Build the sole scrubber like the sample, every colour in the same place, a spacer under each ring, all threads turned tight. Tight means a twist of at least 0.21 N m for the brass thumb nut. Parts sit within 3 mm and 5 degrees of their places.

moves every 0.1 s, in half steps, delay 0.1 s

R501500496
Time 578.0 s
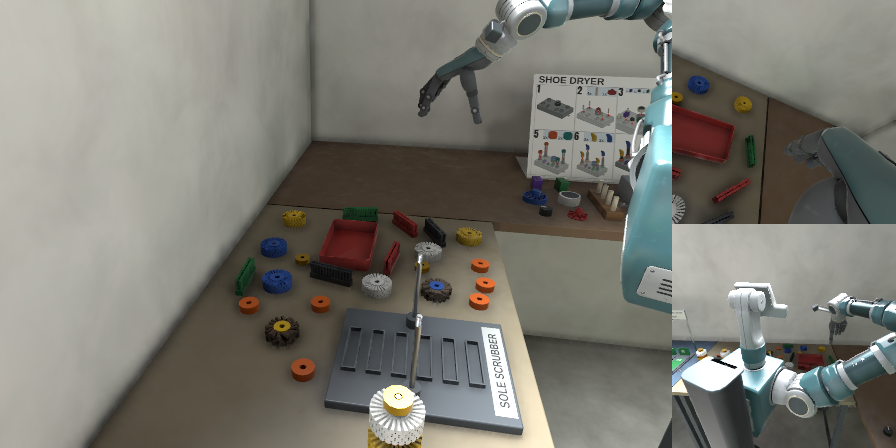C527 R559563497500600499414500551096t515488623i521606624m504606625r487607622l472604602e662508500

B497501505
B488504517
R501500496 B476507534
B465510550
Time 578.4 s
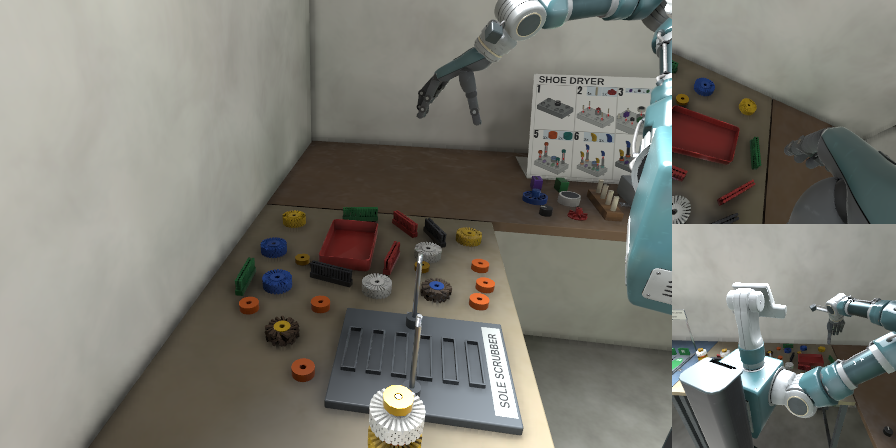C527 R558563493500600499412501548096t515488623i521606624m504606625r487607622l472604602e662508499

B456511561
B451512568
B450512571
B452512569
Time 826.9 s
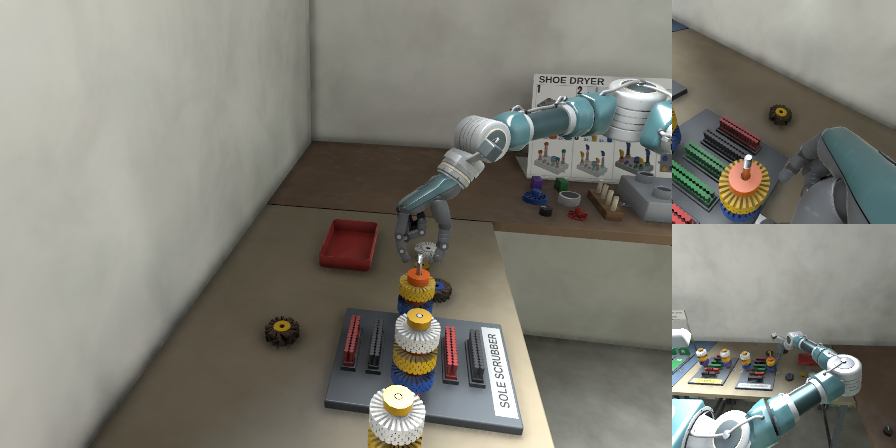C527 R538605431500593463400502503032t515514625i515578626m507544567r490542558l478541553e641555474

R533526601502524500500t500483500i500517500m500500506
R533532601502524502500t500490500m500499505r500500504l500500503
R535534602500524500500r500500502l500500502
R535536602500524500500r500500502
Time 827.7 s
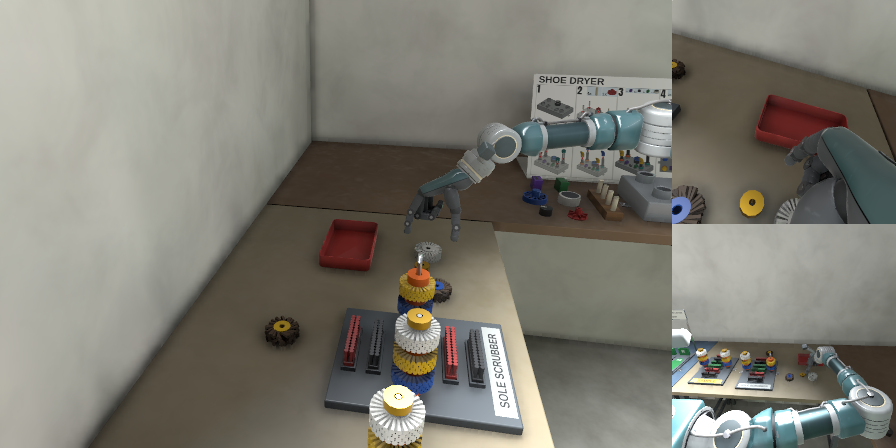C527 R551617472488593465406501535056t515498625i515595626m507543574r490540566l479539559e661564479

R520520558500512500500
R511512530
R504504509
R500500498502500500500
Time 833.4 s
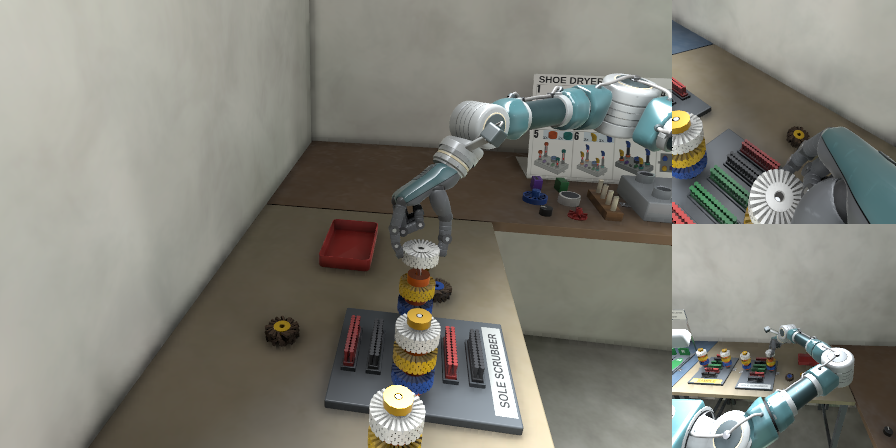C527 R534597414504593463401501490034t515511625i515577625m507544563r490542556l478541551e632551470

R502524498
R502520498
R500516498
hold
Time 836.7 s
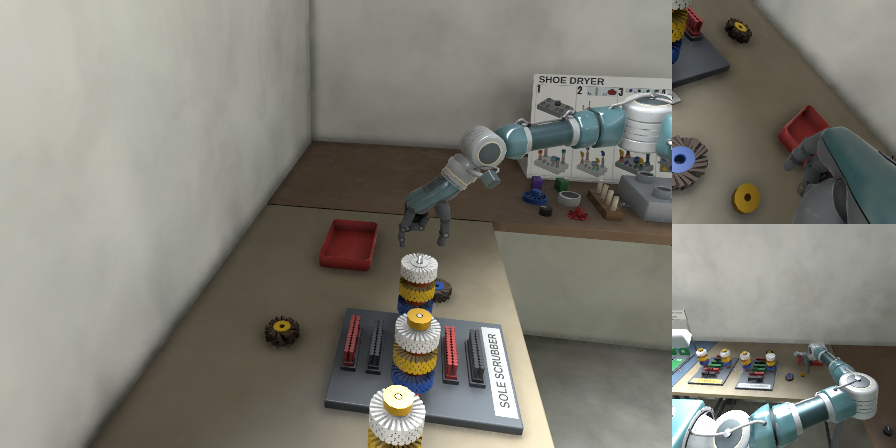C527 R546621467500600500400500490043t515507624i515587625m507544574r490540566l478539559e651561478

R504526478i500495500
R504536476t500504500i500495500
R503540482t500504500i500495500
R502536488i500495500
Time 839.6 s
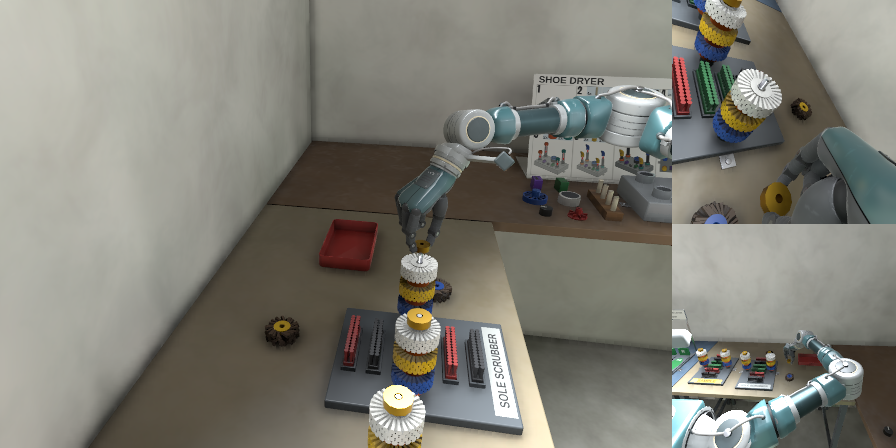C527 R539606440500600501420500439014t515524625i515564625m507544564r490541557l478541552e636555472

R485442447500464500500
R485444447498466500500r500502499
R486444443498466500500e453476469
R485452438500466500500e449476465
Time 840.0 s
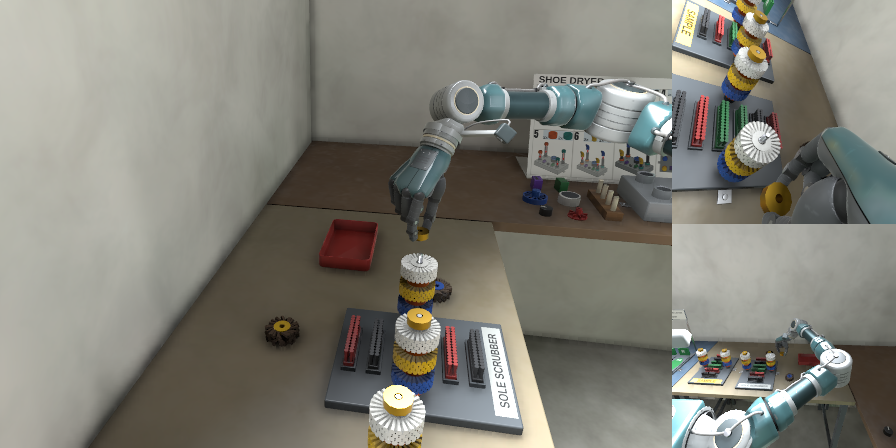C527 R536594429500600500439500421015t515524625i515564625m507545563r490543556l478542551e626551467

R483464436500466500500e450484463
R484490440500474500500e455496468
R486508451500484500500e468502476
R495510473e482500487
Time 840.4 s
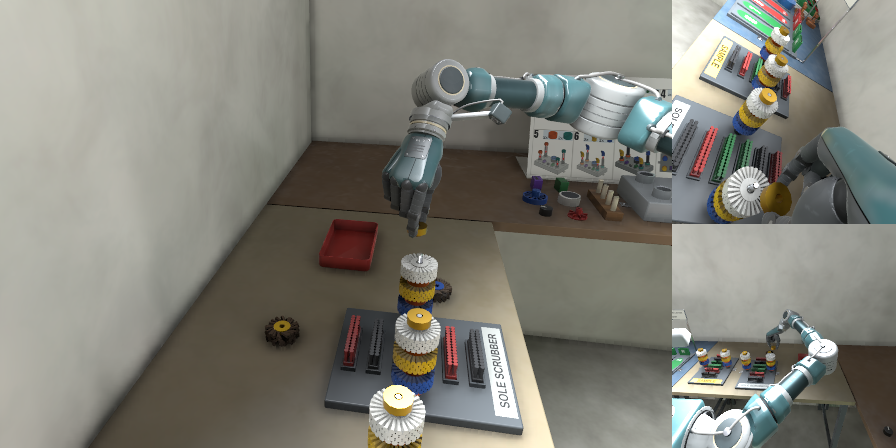C527 R532588416500600500457500410015t515524625i515564625m507545563r490543556l478542551e617549460

R500504490500498500500
hold
hold
R511504496
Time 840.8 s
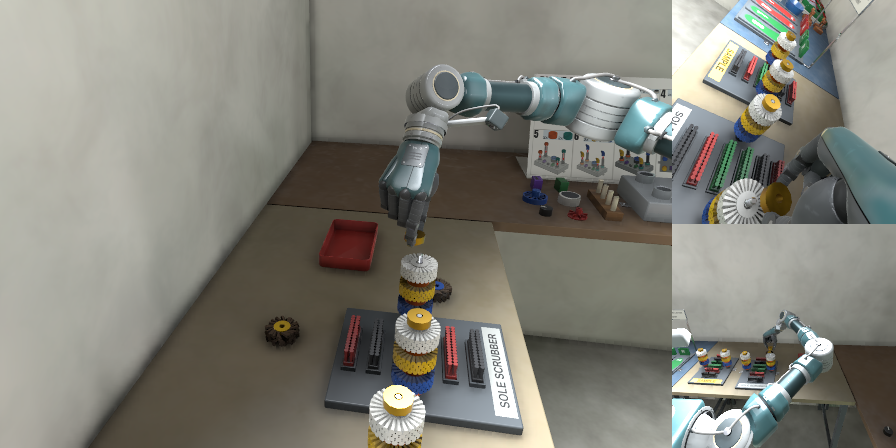C527 R531589414501600500459500409015t515524625i515564625m507545563r490543556l478542551e616549460

R518510493
R518512493
R511514496
R505514497500500498500
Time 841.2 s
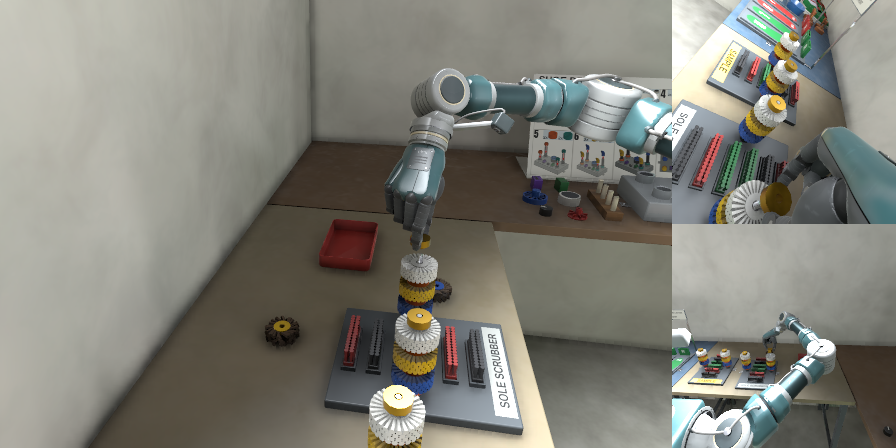C527 R534591414501600500459500409015t515524625i515564625m507545563r490543556l478542551e618550461

R502514498
R500514498
R502514498
R503514496
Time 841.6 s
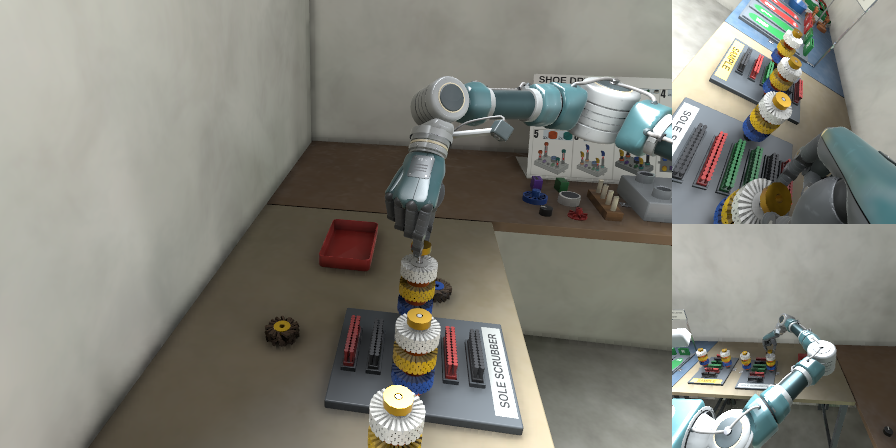C527 R534594414502600500459501409015t515524625i515564625m507545563r490543556l478542551e618552462

R502514498502502500500
R500512498502512500500
R500506498500524500500
R502502500500542502500e528484515
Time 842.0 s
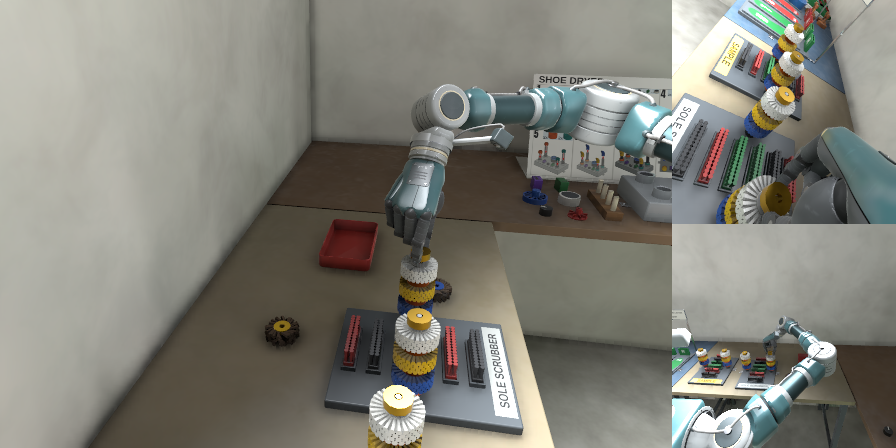C527 R534597414502600501454501411015t515525625i516564625m507545563r490543556l478542551e619552463

R500504500500558500500
R500504500502566500500t502514496
R500504500502568500500
R502504500502568500500e520460500
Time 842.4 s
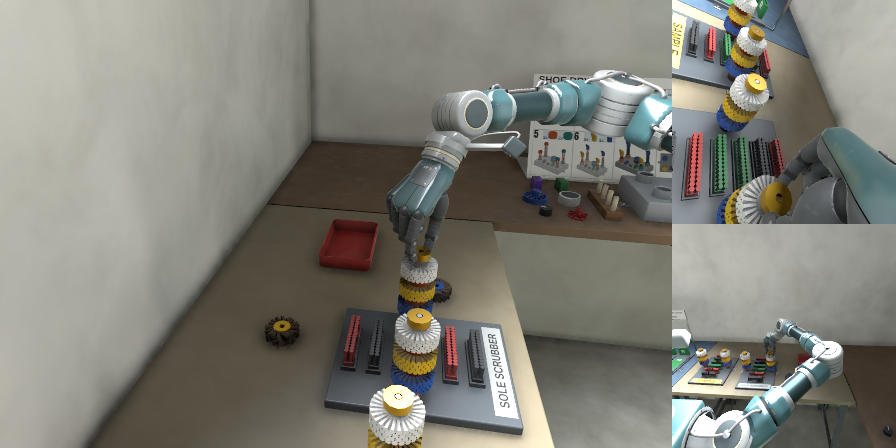C527 R534597414501600500426501433015t515525625i516564625m507545563r490543556l478542551e624548465

R502502500500564500500
R500502498500540500500
R500502498500516500500
hold
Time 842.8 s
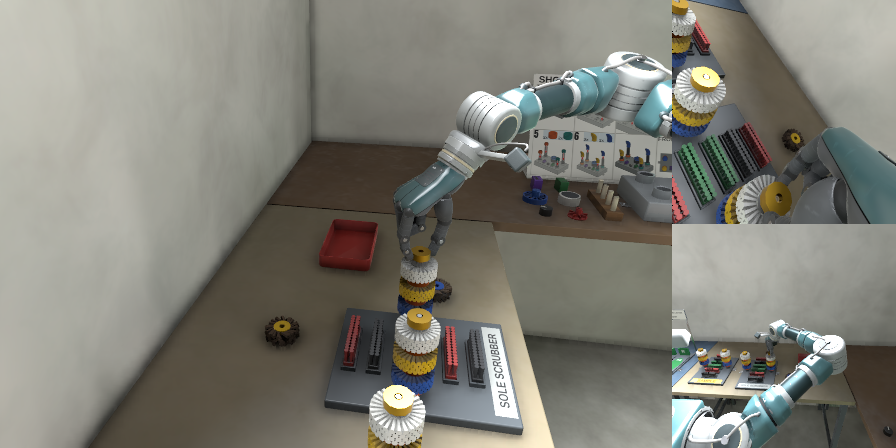C527 R534597414501600500405501469015t516524624i516564625m507545563r490543556l478542551e627541464

hold
Rt501511498i501491497
R502504498502502500500t500504499i500497499
Rt500499500i500501500
R504502499t500499500i500501500
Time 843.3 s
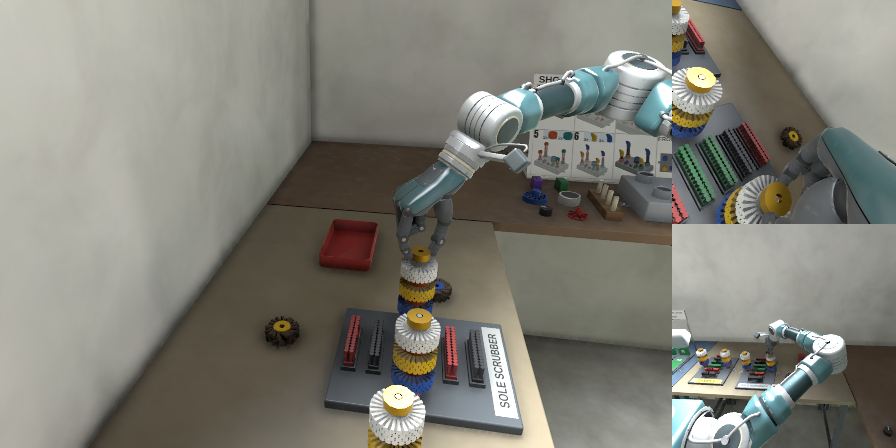C527 R534597414501600500404501471016t516524624i515565625m507545563r490543556l478542551e627541464

R520502504t500498500i500502500
R535498508500498500500t500498500i500502500
R531498520t500494500i500504500m500499502r500499501l500499501
R517502527t500494500i501502499m500499505r500499502l500500503
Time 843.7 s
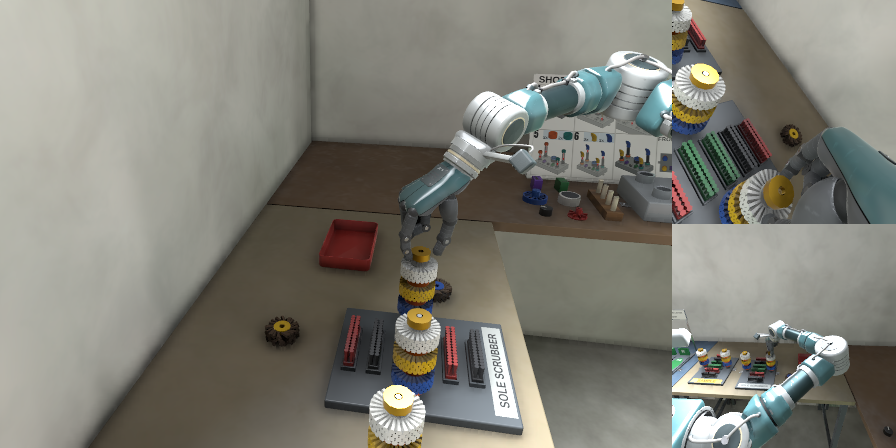C527 R537596415500600500405501470025t515521624i515579627m507545563r490543556l478542551e631542467

R518502526t500497500i501496498m500498507r500498506l500499504
R523502518i501494498m499499507r500499504l501497504
R527500507i501492499m499500506r500499506l501498505e523500510
R529500495i501491499r500499505e519498507
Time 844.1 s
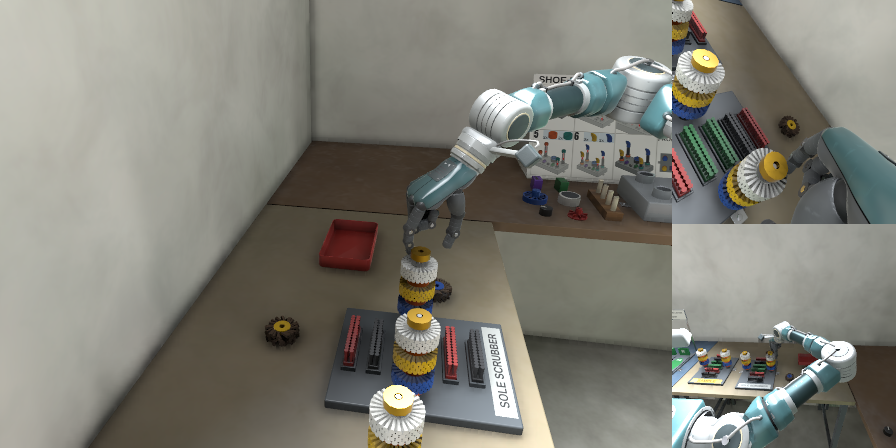C527 R540597421501600500405501470030t515517624i514582625m507543570r490541561l478540555e635544469

R527500483i502491500e513498504
R523500472i502493500l500500501e504498501
R515500464r500500501l500500501e496494497
R503502462i501501501e487490492
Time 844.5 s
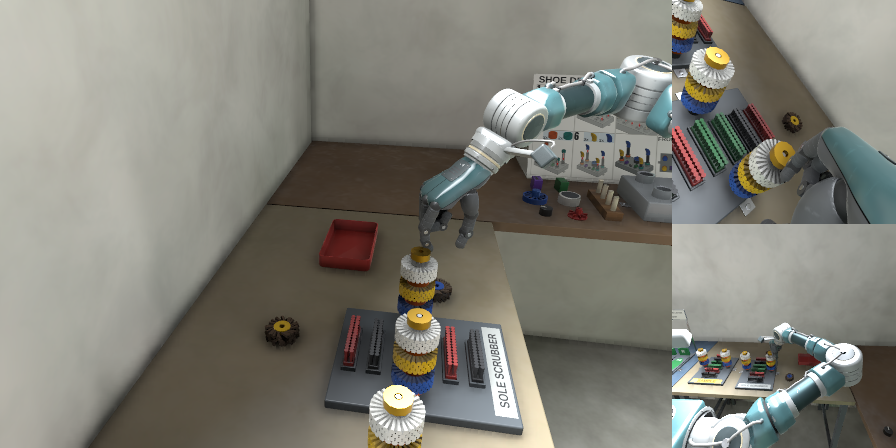C527 R546596418501600500404501471024t515517624i515570624m506543574r490540565l478539559e638543470

R492504466i501503501
R483504473i500506501
R476502486i500508501
R472502499i499509502
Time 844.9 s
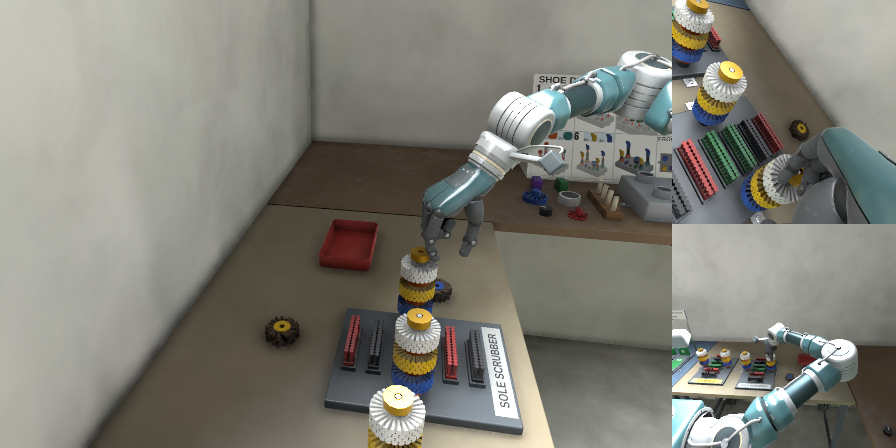C527 R544597413501600501405501470023t515517624i517568624m506543574r490540566l478539559e634541468

R474500512i498511502
R477500524i498511501
R485502536i498509500
R498502536i498501499
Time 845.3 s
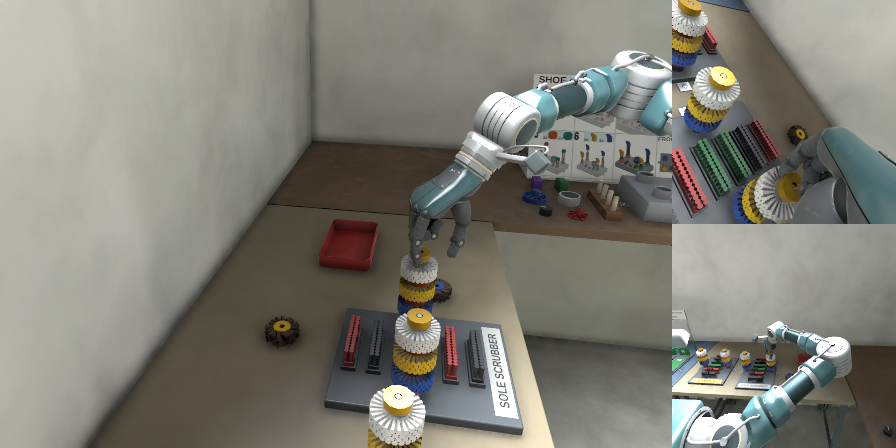C527 R539597413501600500405501469030t515517624i517581626m506544574r490540566l478539559e631542467

R512500526i497496499
R521500518i498493500
R525500507500500500500i499492500
R529500495i500492500e519498507
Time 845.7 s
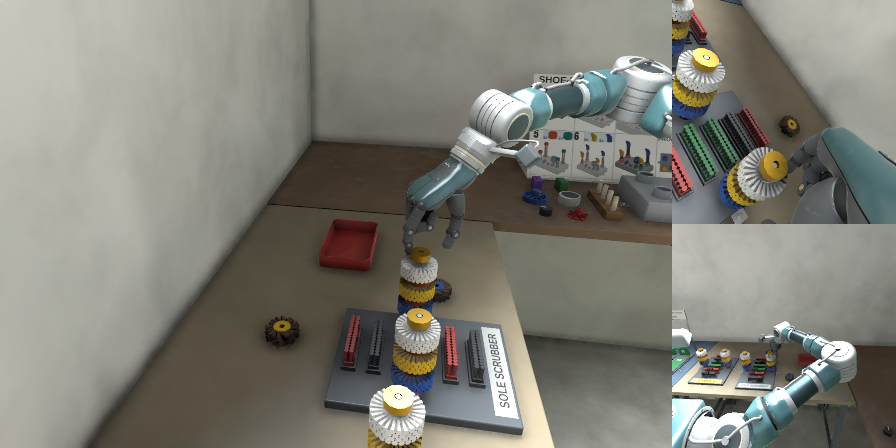C527 R541597421501600500405501470030t515517624i513581625m506544574r490540566l478539559e636544470

R527500483i501493500
R523500472i502493500
R513502464i502495500m500500501
R503502462i501499500
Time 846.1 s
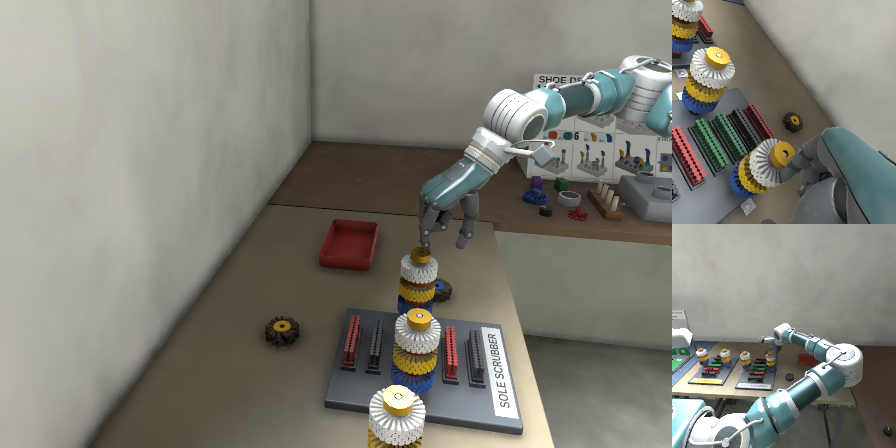C527 R545597419501600500404501471026t515517624i514573625m506543573r490540566l478539559e638543471

R490502466i501503500
R482502474i500506500
R476502486i500508501
R472502499i499510501
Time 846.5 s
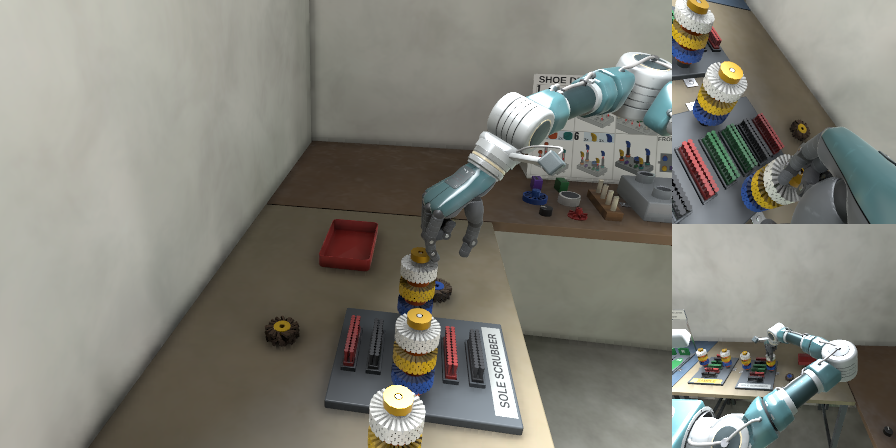C527 R544597412501600500405501470023t515517624i516568624m506543574r490540566l478539559e633542468

R471502513i498511501
R475502524i497511501
R485502536i497509500
R498502536i497501500e513500506
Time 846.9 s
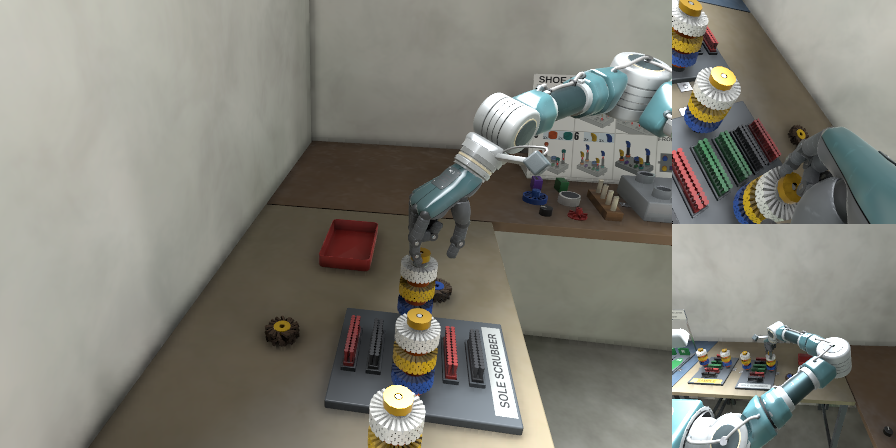C527 R539597413501600500405501469029t515517624i516581626m506543574r490540566l478539559e631542467

R511498528i498496500
R519498518i500494500
R525500507i501493500
R529502497i502492499
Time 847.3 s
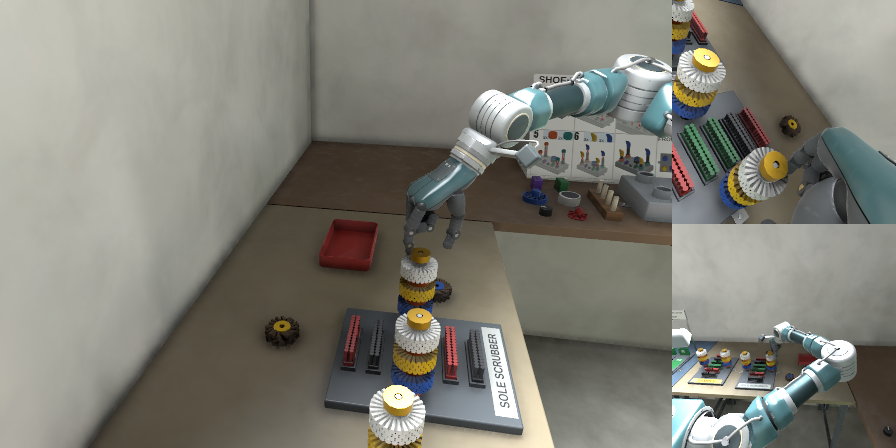C527 R541597421501600500405501470030t515517624i513582625m506543574r490540566l478539559e636543470

R527500485i502493499
R523500472i502493500
R513502462
R503504460
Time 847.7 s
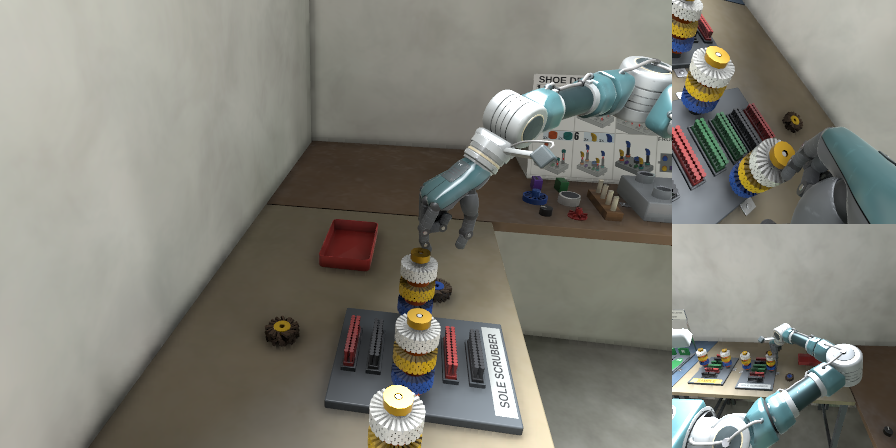C527 R545597419501600500404501471026t515517624i514573624m506543574r490540566l478539559e638544471

R490504468i501503501
R482504474i501506501
R476502488i500508501
R472502499i499509501
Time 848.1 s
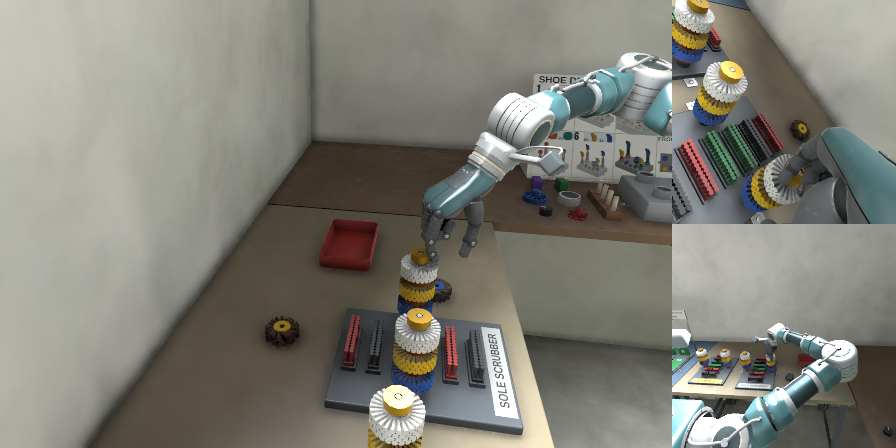C527 R544597412501600500405501470024t515517624i517569625m506543574r490540566l478539559e633542468

R473502513i498510501
R474502522i498510501
R467502516i498509500e484494489
R465502502i498501499
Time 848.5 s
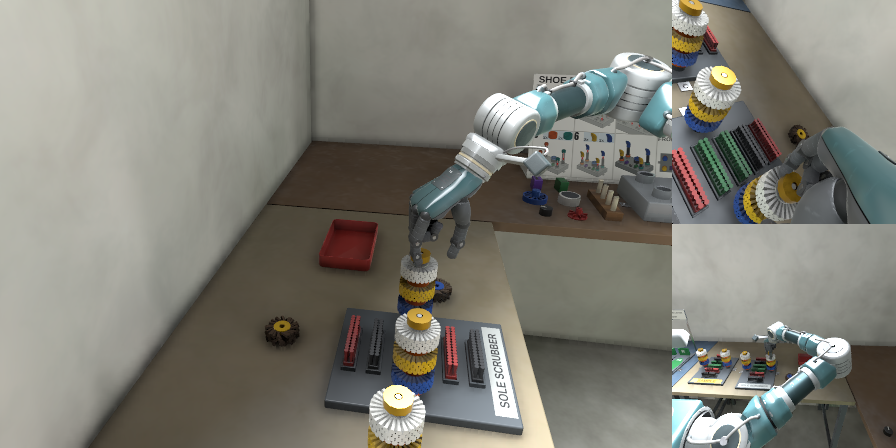C527 R539597413501600500405501469029t515517624i517581626m506543574r490540566l478539559e631542467

R477498490i498498499
R491500492i499495500
hold
hold
